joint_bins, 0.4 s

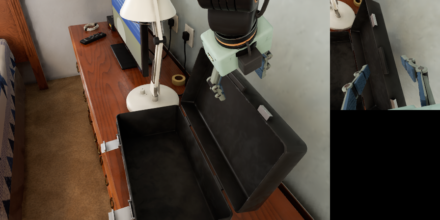R joints -43 45 -3 68 -4 33 -45, 624 494 1113, 47 32 -82, 88 -9 47, 85. Torso joints 438. Camera 297 124 1421, 29 71 -64, 93 -37 2

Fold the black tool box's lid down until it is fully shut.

131 150 130 110 128 123 128 118 128
